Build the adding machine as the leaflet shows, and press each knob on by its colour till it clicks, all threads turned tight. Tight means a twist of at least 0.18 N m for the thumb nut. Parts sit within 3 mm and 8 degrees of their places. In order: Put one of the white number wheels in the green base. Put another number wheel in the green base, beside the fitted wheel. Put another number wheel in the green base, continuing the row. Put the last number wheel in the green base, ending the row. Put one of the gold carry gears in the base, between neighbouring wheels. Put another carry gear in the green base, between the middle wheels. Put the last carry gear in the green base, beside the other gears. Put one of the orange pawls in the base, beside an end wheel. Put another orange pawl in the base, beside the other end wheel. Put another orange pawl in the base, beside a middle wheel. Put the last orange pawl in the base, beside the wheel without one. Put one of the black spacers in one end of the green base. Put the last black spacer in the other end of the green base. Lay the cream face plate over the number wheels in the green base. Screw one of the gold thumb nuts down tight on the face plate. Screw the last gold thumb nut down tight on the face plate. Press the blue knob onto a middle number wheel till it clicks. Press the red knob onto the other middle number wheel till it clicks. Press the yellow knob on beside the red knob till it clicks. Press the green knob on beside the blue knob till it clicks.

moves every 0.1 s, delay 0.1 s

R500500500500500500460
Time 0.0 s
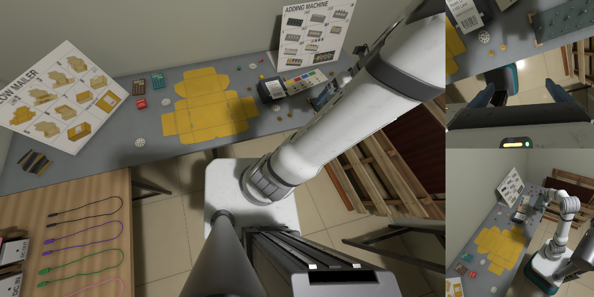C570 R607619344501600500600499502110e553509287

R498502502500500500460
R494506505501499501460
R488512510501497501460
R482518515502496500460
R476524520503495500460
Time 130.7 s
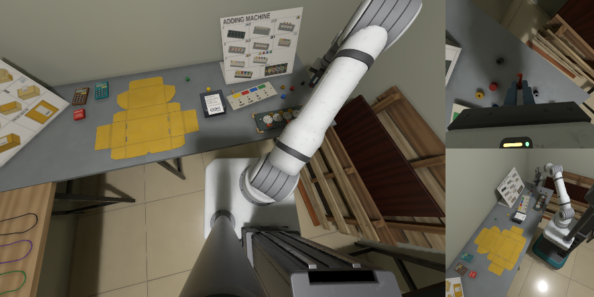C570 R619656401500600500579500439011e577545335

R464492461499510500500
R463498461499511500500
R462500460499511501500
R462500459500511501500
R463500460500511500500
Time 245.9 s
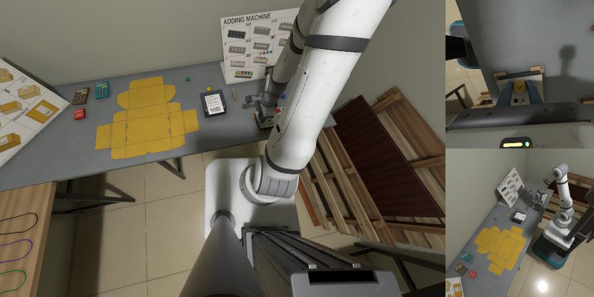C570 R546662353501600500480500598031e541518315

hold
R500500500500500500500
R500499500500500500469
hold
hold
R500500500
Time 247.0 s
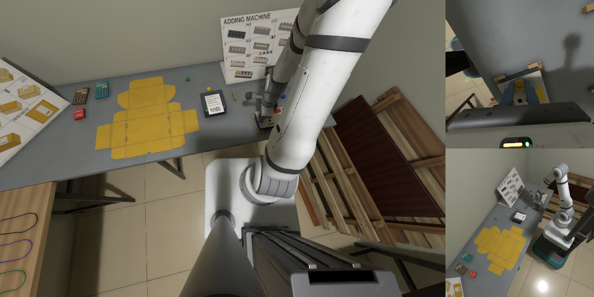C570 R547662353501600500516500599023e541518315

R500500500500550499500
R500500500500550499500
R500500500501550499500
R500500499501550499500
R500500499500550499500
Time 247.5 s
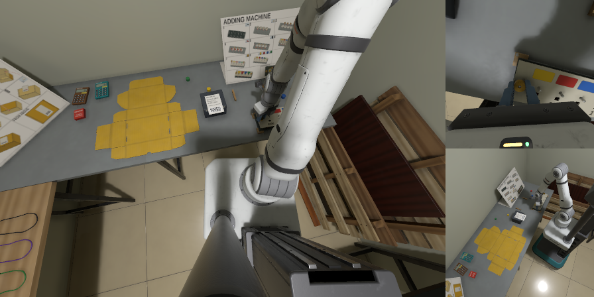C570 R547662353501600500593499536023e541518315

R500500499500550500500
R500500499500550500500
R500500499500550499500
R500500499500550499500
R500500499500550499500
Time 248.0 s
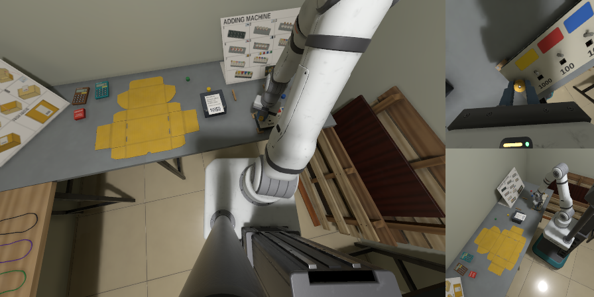C570 R547662353500600500584500445023e541518315

R500500499500550499500
R500500500500550499500
R499500500500550499500
R499500500500539499500
R499500500500519500500
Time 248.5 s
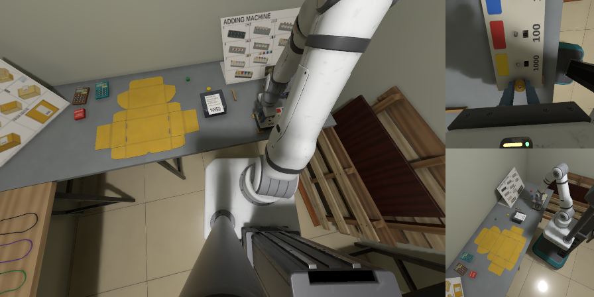C570 R547662353501600500514500401023e541518315

hold
hold
R499500500500510500500
R499500500500518500500
R499500500500513500500
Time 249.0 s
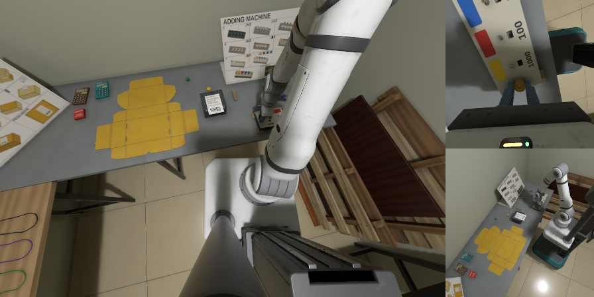C570 R547662353501600500488500401023e541518315

R500500500500505500500
hold
hold
hold
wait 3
R500501500500510500500
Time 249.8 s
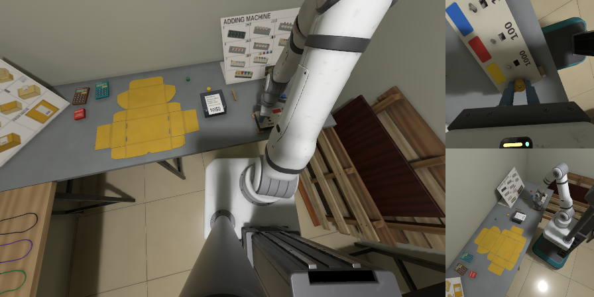C570 R547662353501600500481500402023e541518315

R500501500500518500500
R500501500500514500500
hold
hold
R500500500500502500510
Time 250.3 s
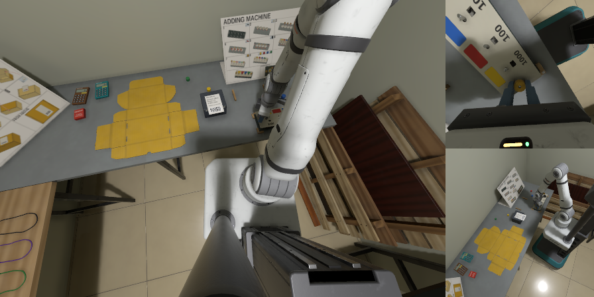C570 R547662353501600500465500406023e541518315

hold
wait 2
R500500500
hold
hold
R500494500
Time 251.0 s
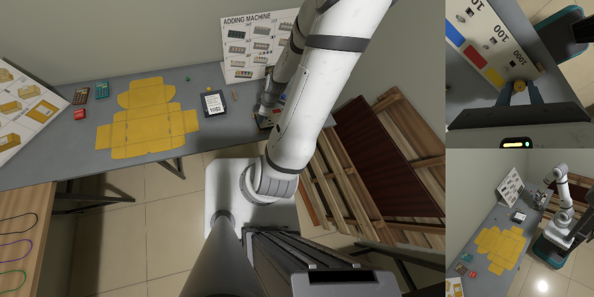C570 R547662353501600500464500407033e541518315

R502487502500499500500
R510484511500493500500
R520485523500486500506
R529489533500481500500
R534494538500479500500
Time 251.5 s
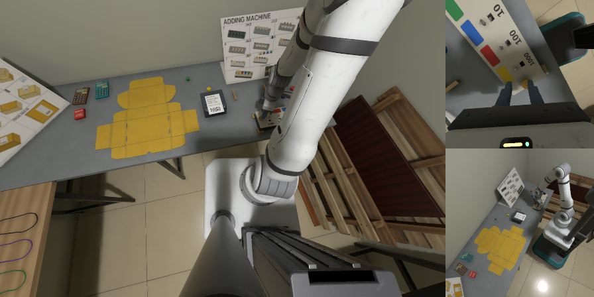C570 R551656358501600500474500403033e542516312

R536498540500477500500
R536500540500477500500
R536500540500477500500
R536501539500477500500
R534506537500478500500
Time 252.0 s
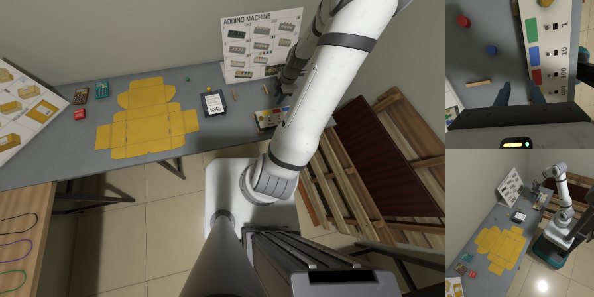C570 R570654379500600500516500401039e552524323

R530511533500480500500
R522516525501485500500
R514519516501491500500
R506517507
R502512502500499499500
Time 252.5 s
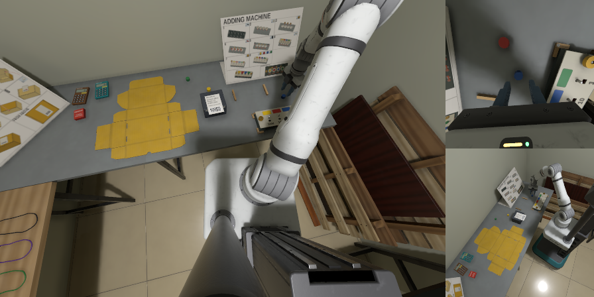C570 R585662395500600499547500412039e561536335

R500506500
hold
hold
hold
hold
R501503500501500501493
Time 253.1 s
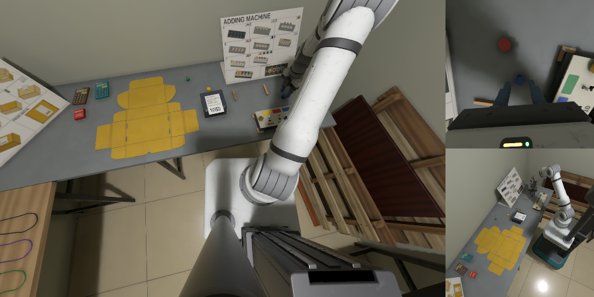C570 R585665395501600500547499412039e561537336

R502507501
R502511501
R501514501
R500512500
R500507500
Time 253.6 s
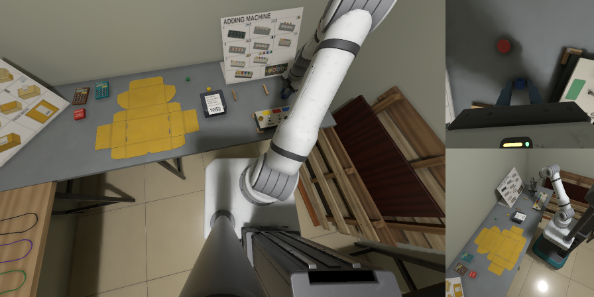C570 R585670395500600500547500412032e563541339

hold
R500501499
R500500499500500500468
hold
hold
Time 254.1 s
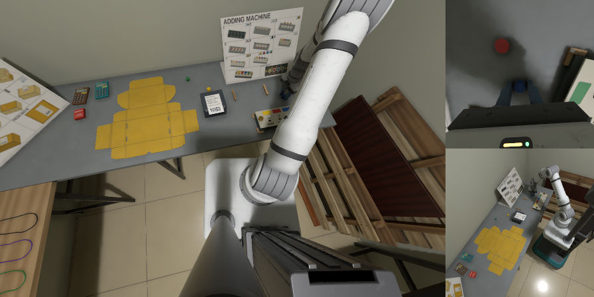C570 R585671395500600500547500412029e563541339

hold
hold
hold
R500494500
R500487500
R500476499
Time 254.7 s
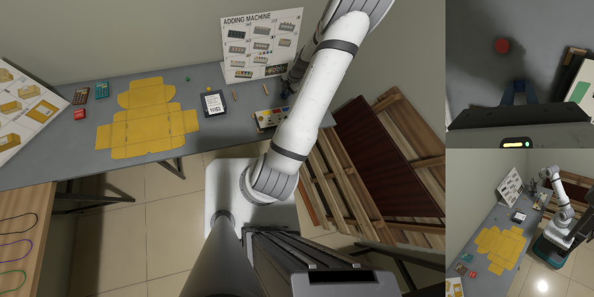C570 R585670395500600500547500412021e562539338

R500467496500498500500
R500463485500493500500
R500465473500487501500
R500475461500480501500
R500488454500476500500
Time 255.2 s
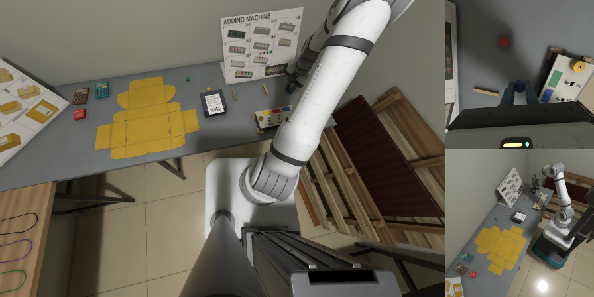C570 R586654389500600501556501417021e560529327

R500498454500477500500
R500502458499479500500
R500507466499482500500
R500510475500487500500
R500510486500493500500
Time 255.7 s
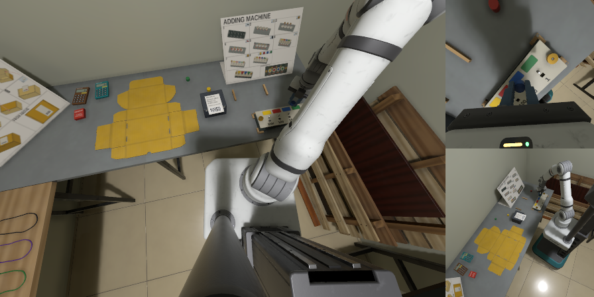C570 R586652367499600501584501446021e559520314

R500508495
R500505499
R500502500
hold
hold
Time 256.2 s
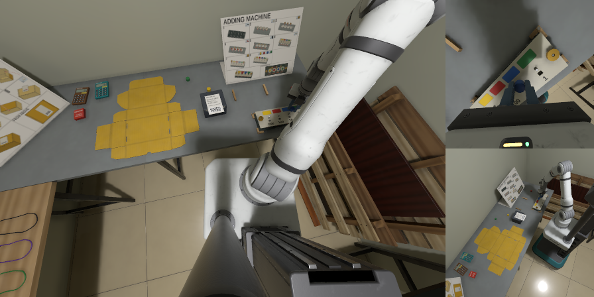C570 R586656363499600501588501452021e560521315

hold
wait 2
R498502497500500499500
R497504494
R497506494
R498507496
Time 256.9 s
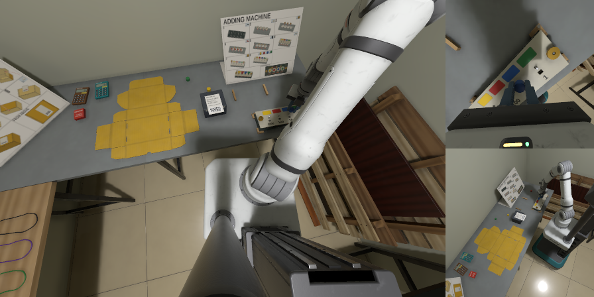C570 R585657362500600501588500452021e560521315

R499506499
R500504500
R500504500
R500504500
hold
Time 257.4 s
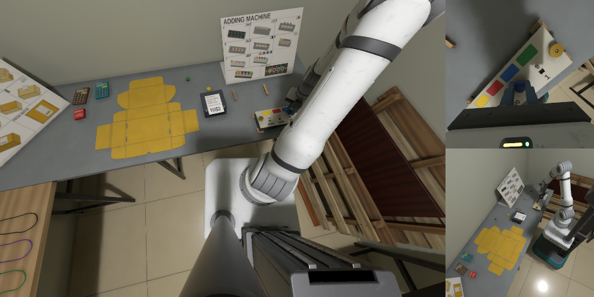C570 R584660361500600501588500452021e561522317

hold
R500500500
hold
R500501500
R500504500
R500507500
R500508500
